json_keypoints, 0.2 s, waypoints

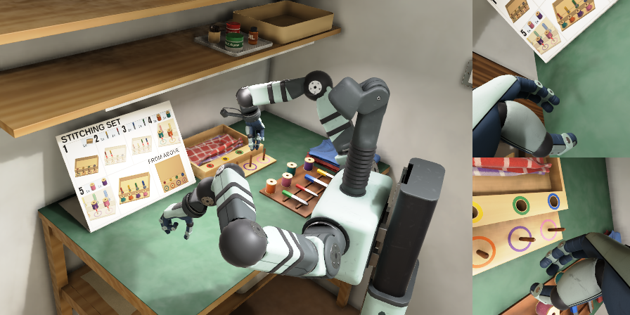R 462 -299 122, -26 33 -91, 2 -94 -35, 20, tips 12 23 104, 20 56 105, 6 56 105, -8 34 56. L 438 241 130, 0 0 -100, -100 -1 0, 40, tips 12 -14 104, 20 -66 105, 6 -66 105, -8 -34 56. Base. Camera -89 1102 976, 34 -79 -51, -89 -44 7
{"right": {"points": [493.2, -338.7, 231.0, 461.4, -279.8, 129.4, 462.2, -317.4, 115.3], "thumb": [12.5, 23.1, 104.2], "index": [19.9, 55.9, 104.8], "middle": [5.7, 55.9, 104.9], "ring": [-8.4, 33.9, 55.8]}, "left": {"points": [437.7, 241.1, 249.5, 408.0, 240.7, 129.5, 467.5, 241.1, 129.5], "thumb": [12.1, -13.7, 104.3], "index": [20.0, -65.8, 105.0], "middle": [5.5, -65.8, 105.1], "ring": [-8.2, -34.2, 55.8]}, "base": [0.0, 0.0, 0.000]}

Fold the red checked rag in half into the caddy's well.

{"right": {"points": [508.5, -349.9, 236.1, 492.7, -297.4, 127.1, 494.4, -339.9, 115.3], "thumb": [12.6, 21.1, 104.1], "index": [19.9, 57.9, 104.8], "middle": [5.7, 57.9, 104.9], "ring": [-8.4, 33.4, 56.0]}, "left": {"points": [437.4, 240.8, 249.6, 407.8, 240.5, 129.6, 467.4, 240.9, 129.7], "thumb": [12.2, -13.4, 104.3], "index": [19.9, -65.8, 105.0], "middle": [5.5, -65.8, 105.0], "ring": [-8.2, -34.2, 55.9]}, "base": [-0.2, 0.2, 0.000]}
